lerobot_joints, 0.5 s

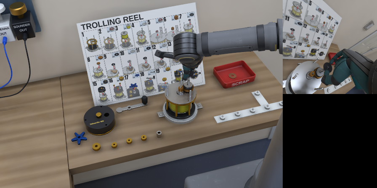R joints 49 59 89 117 -99 85 116, 490 65 985, 6 6 -100, 73 -69 0, 15, tips 14 20 91, 14 57 92, 5 38 53. Torso joints 578. Base. Camera -220 350 1658, 70 -13 -70, -23 -97 -6
{"j1.pos": 48.7, "j2.pos": 59.4, "j3.pos": 88.9, "j4.pos": 116.8, "j5.pos": -99.2, "j6.pos": 85.4, "j7.pos": 115.7, "grip.pos": 18, "thumb_x.pos": 14.0, "thumb_y.pos": 19.9, "thumb_z.pos": 91.1, "index_x.pos": 14.1, "index_y.pos": 56.7, "index_z.pos": 92.4, "middle_x.pos": 5.2, "middle_y.pos": 37.6, "middle_z.pos": 53.2, "t1.pos": 577.9, "forward.pos": 0.0, "left.pos": 0.0, "turn_left.pos": 0.0}

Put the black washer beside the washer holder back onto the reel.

{"j1.pos": 47.2, "j2.pos": 61.9, "j3.pos": 85.2, "j4.pos": 117.9, "j5.pos": -103.0, "j6.pos": 84.4, "j7.pos": 118.5, "grip.pos": 0, "thumb_x.pos": 14.0, "thumb_y.pos": 25.7, "thumb_z.pos": 88.7, "index_x.pos": 15.3, "index_y.pos": 49.0, "index_z.pos": 89.4, "middle_x.pos": 5.2, "middle_y.pos": 37.7, "middle_z.pos": 53.1, "t1.pos": 578.1, "forward.pos": 0.0, "left.pos": -0.1, "turn_left.pos": 0.0}
